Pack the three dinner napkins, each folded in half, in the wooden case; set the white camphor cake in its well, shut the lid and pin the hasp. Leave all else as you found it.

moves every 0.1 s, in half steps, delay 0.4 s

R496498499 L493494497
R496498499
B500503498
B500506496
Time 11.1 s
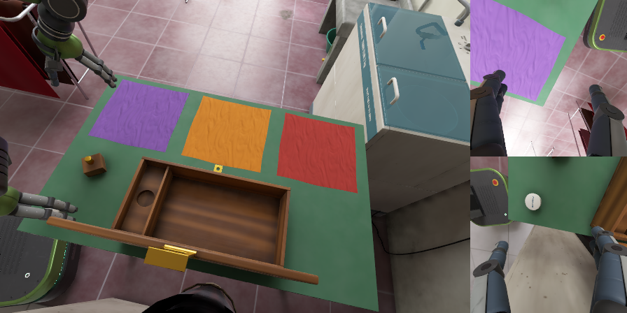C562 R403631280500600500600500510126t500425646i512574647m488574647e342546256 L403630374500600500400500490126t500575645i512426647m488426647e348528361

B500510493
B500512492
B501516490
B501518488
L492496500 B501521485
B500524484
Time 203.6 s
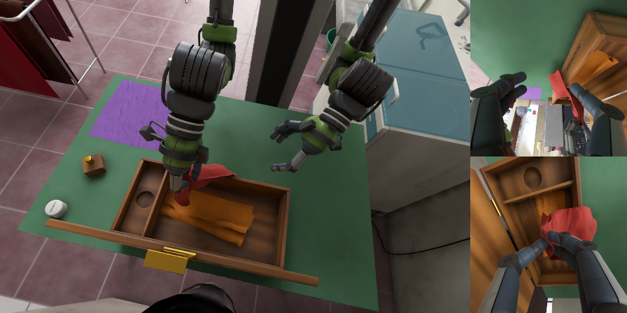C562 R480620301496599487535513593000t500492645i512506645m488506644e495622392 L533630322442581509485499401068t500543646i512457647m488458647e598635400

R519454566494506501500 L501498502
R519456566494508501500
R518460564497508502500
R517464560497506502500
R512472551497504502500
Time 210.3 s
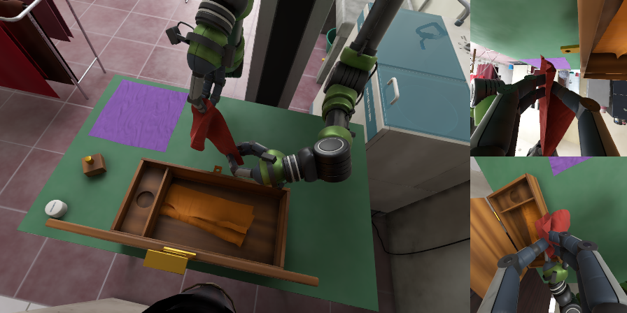C562 R488599331491597479544523587000t500492645i512506645m488505644e500625397 L506637322430547553440500420000t500508645i512493645m488493645e591629384

hold
hold
hold
R498506504500498500500 L508498502496496493500
R497514507502498499500 L515498502492492486500
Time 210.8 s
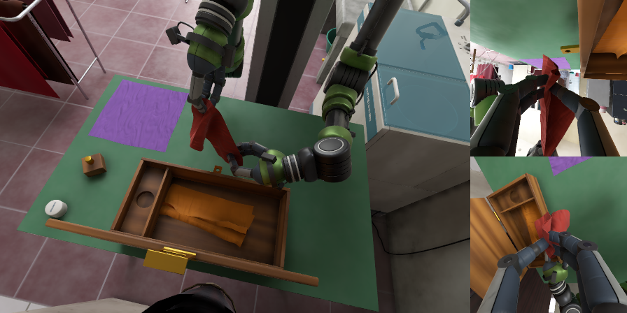C562 R488599331491597479544523587000t500492645i512506645m488505644e500625397 L506637322430547553440500420000t500508645i512493645m488494645e591629384

R493522509503496498500 L524498504487488475500
R493526509 L527496507484486470500
R491532508504496500500 L532494506482486466500
R491536508504496500500 L535494507481484465500
R491536508506496499500 L535494507481484465500
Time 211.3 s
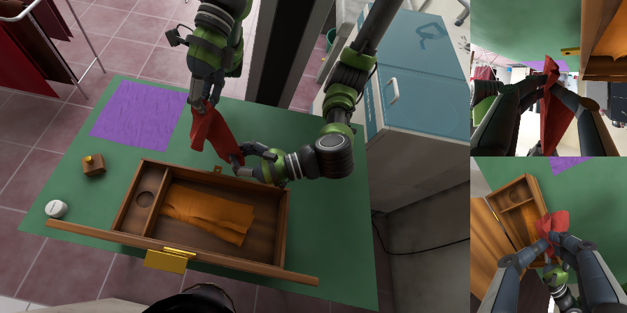C562 R488601331492598480543522588000t500492645i512506645m488505644e500626399 L508637322431554549443501418000t500508645i512493645m488494645e591630386

R492538507 L532492506480484463500
R492540507503496498500 L530490508480484463500
R492542507503496498500 L530488508480484463500
R495542508506496499500 L528488509481484465500
R497542507506496499500 L528486509481484465500
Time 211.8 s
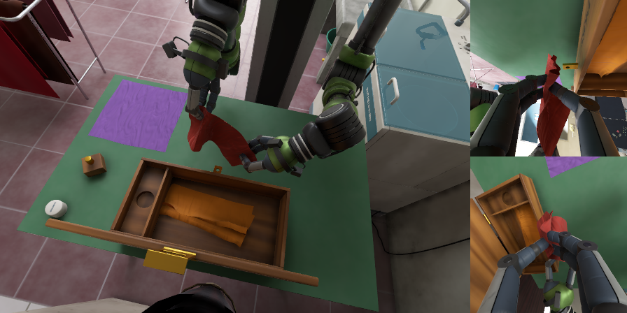C562 R486609333493598483541518589000t500492645i512506645m488505644e498629405 L515637323443575533453503412000t500508645i512493645m488494645e591631390

R499544505504496500500 L526486508481484465500
R499546505503496498500 L524486509481484465500
R500544504503496498500 L522486510481484465500
R503544505503496498500 L521486511480484463500
R505542504504496500500 L518488510480484463500
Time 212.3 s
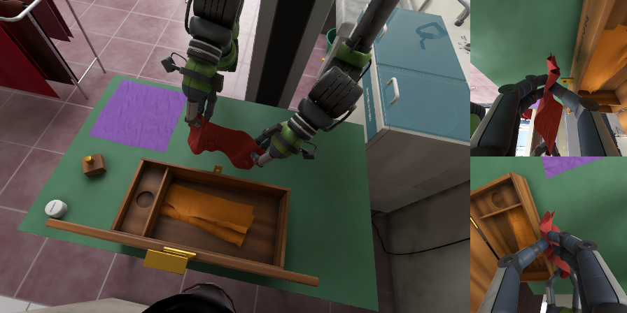C562 R485617334495599487539514591000t500492645i512506645m488505644e497631410 L521635324459590517463501407000t500508645i512493645m488494645e590631392

R505542504504496500500 L517490509481484465500
R507538503504496500500 L515490510483486468500
R507530503503496498500 L512490509486488473500
R505520504
L504496502495496491500
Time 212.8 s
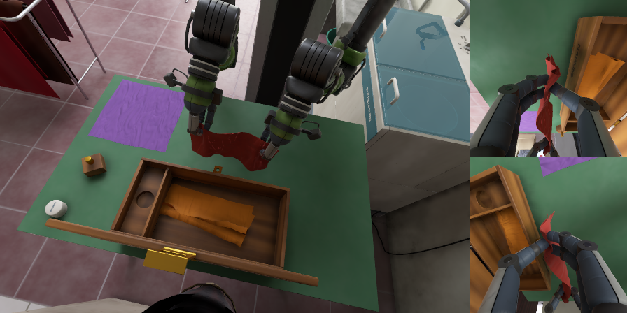C562 R485627334496599490536511593000t500492645i512506645m488505644e497634418 L526633325486599499475495403000t500508645i512493645m488494645e584631394

hold
hold
hold
hold
hold
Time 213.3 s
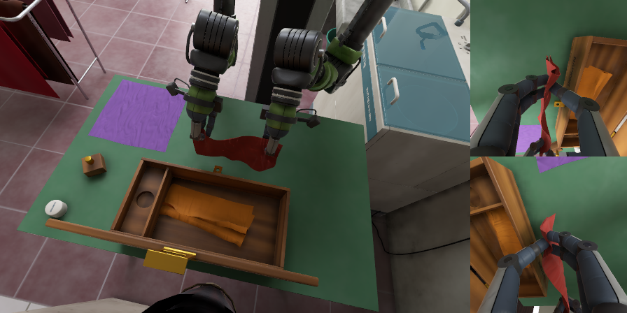C562 R486632335497600492535509593000t500492645i512506645m488505644e497634421 L528632326498600492480492402000t500508645i512493645m488494645e582630395

hold
hold
hold
R498500485 L501502486
R492504467503500501500 L498506466502500499500
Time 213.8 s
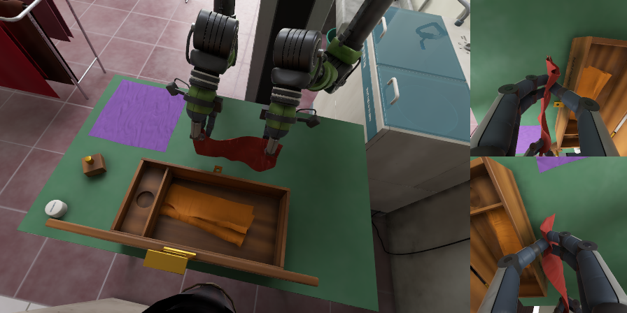C562 R486632335497600491535509593000t500492645i512506645m488505644e497634421 L528632326498600492480491402000t500508645i512493645m488494645e582630395

R485510444504500500500 L494512443504500500500
R482516427 L491516426504500500500
R481522418505500497500 L487520417504500500500
R482524415505500497500 L485524413504500500500
R482530420505500497500 L486530418506500499500
R484536423506500499500 L486536422509500499500
R487546431506500499500 L487546431
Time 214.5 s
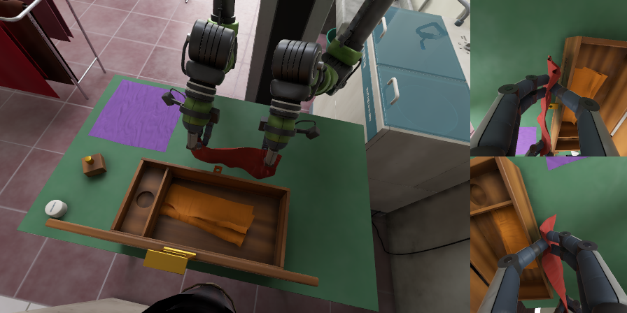C562 R483634325497600494535507594000t500492645i512506645m488505644e496632412 L527634316499600494480494402000t500508645i512493645m488494645e579627388

R488552437506498499500 L488552437504500500500
R489558446502498499500 L489558446
R490558452 L492558451
R492556456 L492556456
R492548456 L493550457
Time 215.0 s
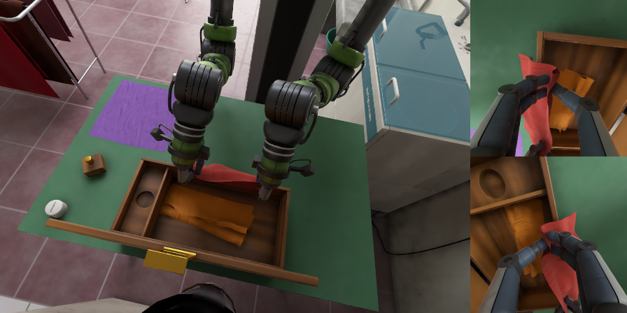C562 R480640310499600499535501594000t500492645i512506645m488505644e494627402 L524641301500600499480499402000t500508645i512493645m488494645e575622380

R493536457496498500500 L491538459497500502500
R491526459492498502500 L492524456492500502500
R493512457489498504500 L491512459488500503500
R492504460487500505500 L492504460486500504500
R494500464487500505500 L493500465486500504500
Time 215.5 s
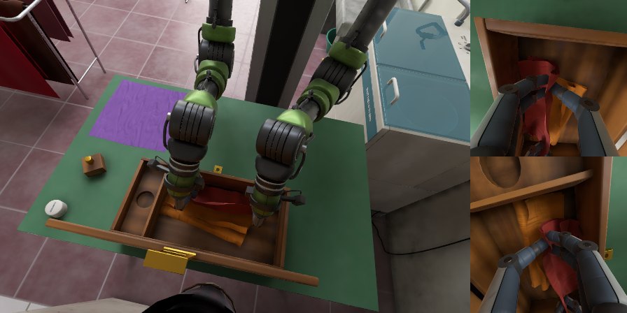C562 R477653298500600500534500594000t500492645i512506645m488505644e493624396 L521654289500600500480500402000t500508645i512494645m488494645e574618374

R496498470488500503500 L496498470488500503500
R498498480 L498498480
hold
R499498498498500501500
hold
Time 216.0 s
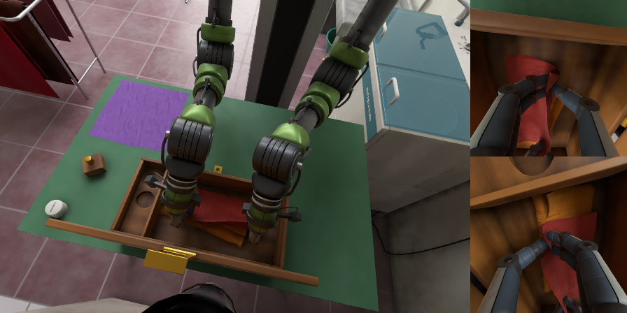C562 R476656290498600494533507594000t500492645i512506645m488505644e493623393 L519656281499600494480493402000t500508645i512494645m488494645e573617371

R501498502
L501498502
Rt500488501i500513502m500513503 Lt500512501i500488502m500487502
R501496502t500477500i500525501m500525502 L501496502t500524501i500476502m500476502
R501494502t500470500i500529501m500529502 Lt500530500i500471501m500471501
R501492502t500473500i500528500m500528500 L501492502t500527500i500472500m500473500
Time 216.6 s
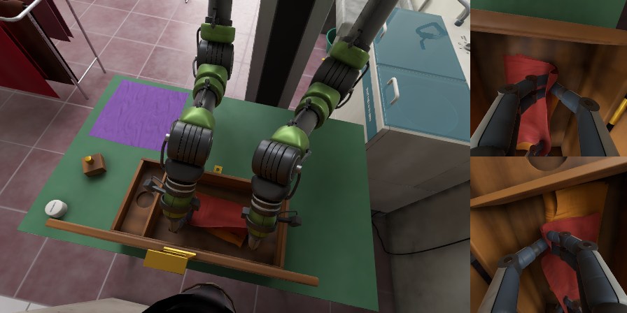C562 R475656287497599490533511594000t500492645i512506645m488505644e493622393 L519656278498599490480490403000t500508645i512494645m488494645e573616371

R501492502t500478500i500523500m500523500 L500492500t500521500i500477500m500477500
R501492502t500487500 L500492500t500513500i500486500m500486500
R501492502 L501492502
R501490502 L501490502
R501482502 L502482503
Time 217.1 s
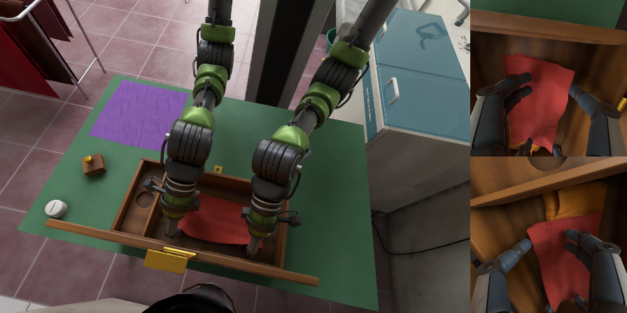C562 R475655287497599490533511594059t500460645i512537647m488537647e493622393 L519656278498599490480490403059t500540646i512463647m488463647e573616371

R502468503 L502468503m500499500
R501456506 L501456506
R502448508 L502448508
R502456508500502500500 L502454508
R503470505
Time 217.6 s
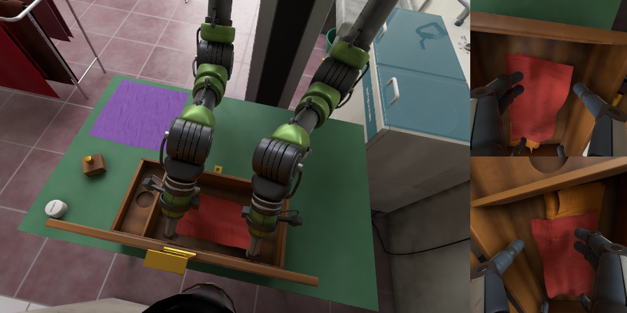C562 R475653287497599490533511594080t500451645i512548647m488548647e493622392 L519653278498599490480490403079t500549646i512453647m488453647e572616370

R502486503 L502486503
hold
hold
hold
R503480521 L505480520
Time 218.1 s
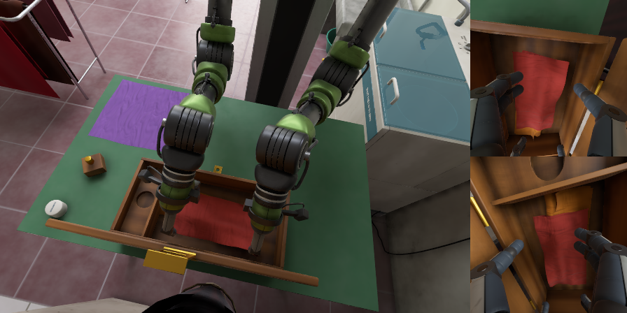C562 R475645288497599490533511594080t500451645i512548647m488548647e493621391 L519645279498599490480490403079t500549646i512453647m488452647e572615370

R504462542 L511464542
R508450575500502500500 L514450573
R507452601500504500500 L515452598
R507464629502506499500 L512464626502502499500
R504480647503508501500 L508480645
R504494661504508500500 L503494657
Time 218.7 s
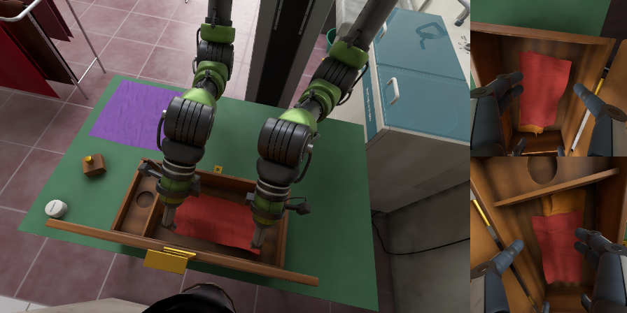C562 R476641293497599490534511594080t500451645i512548647m488548647e493623394 L520641284498599490480490403079t500549646i512453647m488452647e573617373

R499506666504510500500 L500506663504502500500
R495518666506510499500 L496518661506502499500
R490530662508512498500 L491532660508502498500
R483546657511514496500 L482546653512502497500
R479554651513516495500 L478556646512502497500
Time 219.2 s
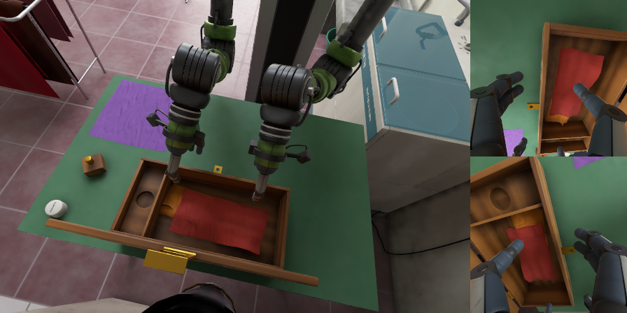C562 R476636319496599490538510592080t500451645i512548647m488548647e494631409 L521636310498599490479490403079t500549646i512453647m488452647e576625385

R478556634511514496500 L478554630512502497500
R481548612509512495500 L482548609510502497500
R489532572505508497500 L489532572508500498500
R497516537 L496516535
hold
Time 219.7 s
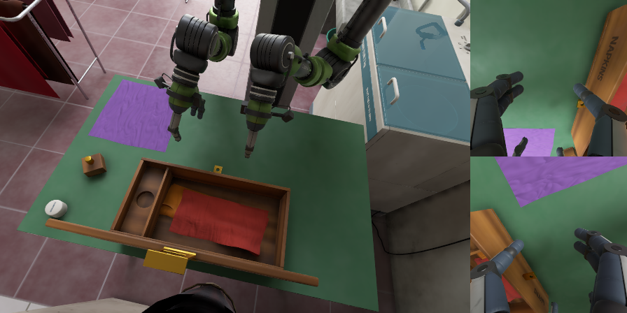C562 R473645355499600497548503588080t500451645i512548647m488548647e499637443 L518646344499600497477497403079t500549646i512453647m488452647e585633405

R501500502
hold
hold
B500497500
B499489500
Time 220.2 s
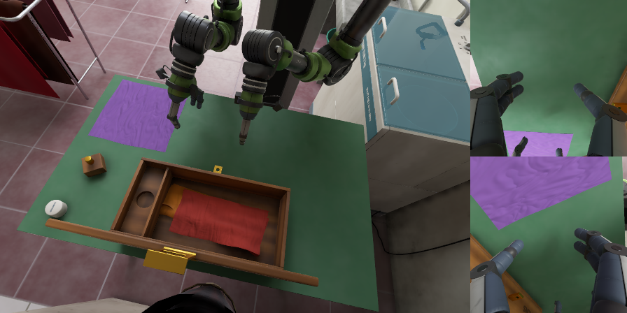C562 R471650364500600499551501586080t500451645i512548647m488548647e501636452 L516650353500600500477500403079t500549646i512453647m488452647e587634408

B498477501
B496465501
B495454501
B494445501
B494439501
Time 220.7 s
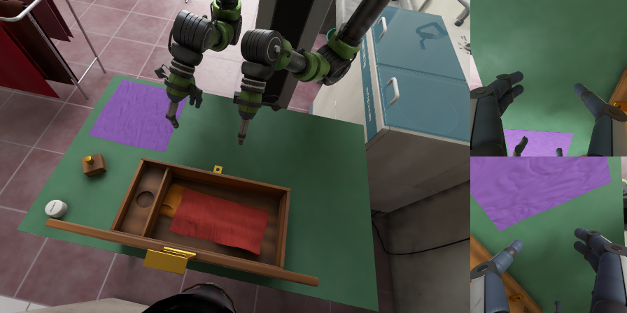C562 R468649365499600500551501586080t500451645i512548647m488548647e497636453 L513650354500600501477500403079t500549646i512453647m488452647e583634409

B494436502
B494436502
B494438502
B494442501
B495448501
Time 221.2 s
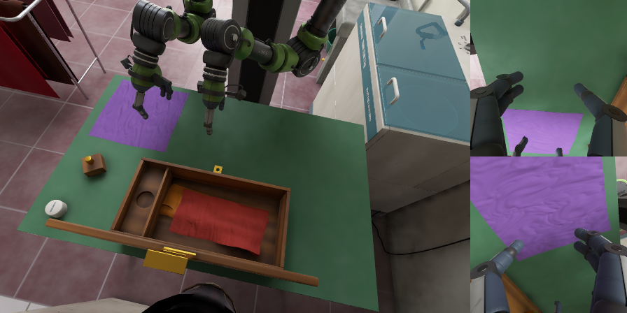C562 R441649374500600499550501586080t500451645i512548647m488548647e470636461 L486650363500600500477500403079t500549646i512453647m488452647e556634418

B496456501
B497467500
B498479500
R507496500501500502500 B499491500
R507496500
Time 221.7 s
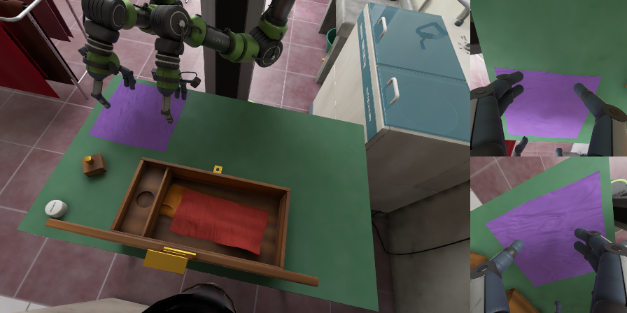C562 R413650382500600499550501587080t500451645i512548647m488548647e443636470 L458650372500600500478500402079t500549646i512453647m488452647e528634427

hold
hold
hold
hold
hold
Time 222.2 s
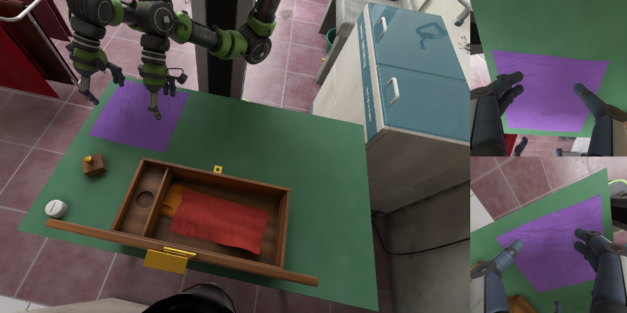C562 R409649383500600500550500587080t500451645i512548647m488548647e437636471 L454650373500600500478500402079t500549646i512453647m488452647e523634429

hold
hold
R507504500500498500500 L504518500
R509510499 L506536499
R512516497500496500500 L506552499
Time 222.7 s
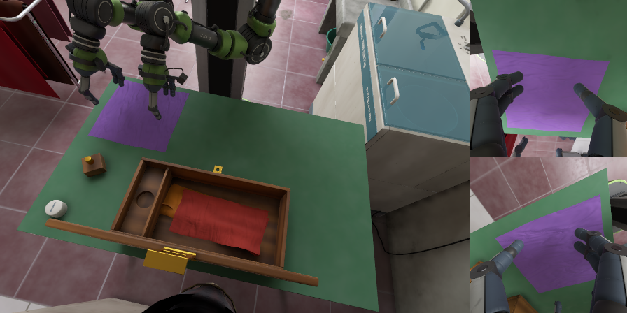C562 R408649384500600500550500587080t500451645i512548647m488548647e437636471 L453650373500600500478500402079t500549646i512453647m488452647e523634429

R514516496500496500500 L506554499
R517518497502494499500 L506550499
R519518496502494499500 L504540500
R517518497502494499500 L503532501
R514516496 L501522502
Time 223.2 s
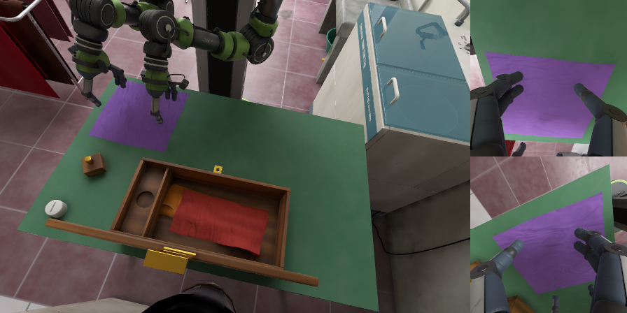C562 R410652383500600500548500588080t500451645i512548647m488548647e437636472 L454657373500600500478501402079t500549646i512453647m488452647e526635430

R509510499 L501512502
R505506501500498500500
hold
Li500499500
L501502502500500500500
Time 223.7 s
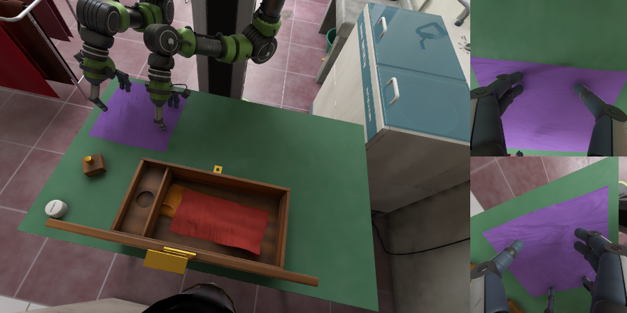C562 R413655382500600501545499589080t500451645i512548647m488548647e437636473 L454663373500600500478501402079t500549646i512453647m488452647e528635431

hold
R506498499 L504502500
R517500497500496500500 L511502498
R527500495500492500500 L521502497
R536502495500486500500 L534502494i500499500
R541502495500486500500 L547502493
R544504493500484500500 L555502491
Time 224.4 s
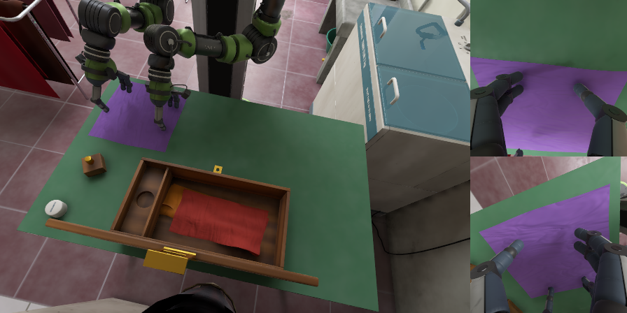C562 R413656382500600501545499589080t500451645i512548647m488548647e437636474 L454663373500600501478501402079t500549646i512452647m488452647e528635431

R546504492500484500500 L559502491
R546504492500484500500 L563502489
R546502492499484498500 L564502490
R546504492499484498500 L564502490
R543502494499486498500 L559502491
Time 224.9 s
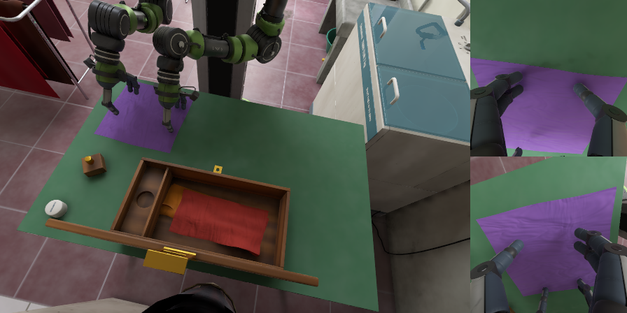C562 R421656381500600501536499593080t500451645i512548647m488548647e436636474 L461663371500600501478501402080t500549646i512452647m488452647e532636433

R538502494500488500500 L555502491
R528502497500490500500 L543502494
hold
R507500500
Lm500500499
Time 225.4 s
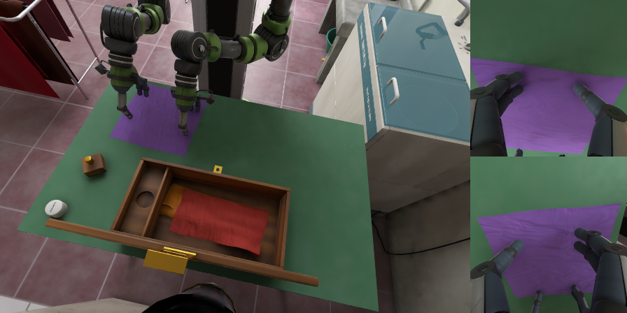C562 R430657379500600501525499597080t500451645i512548647m488548647e435636474 L473663369500600501478501402080t500549646i512452646m488452647e539637437

Li500501500
hold
R501500502 Lm500500501
R499508505498502501500 Lt500500499
R496516509498504501500
R495522512500506500500
R495524512500506500500
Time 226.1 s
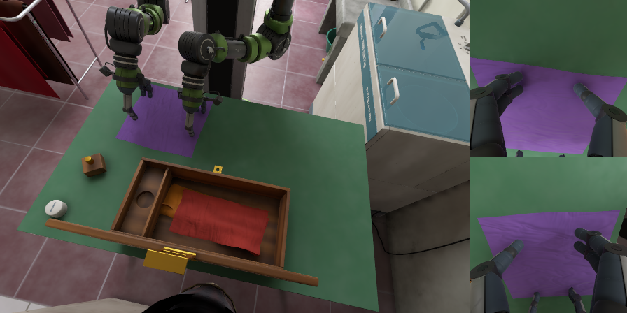C562 R432658378500600501522499598080t500451645i512548647m488548647e435636474 L477663368500600501478501402080t500549646i512452646m488452646e541637439

R498522508 Lt500500501
R499520505
hold
Li500500501
hold
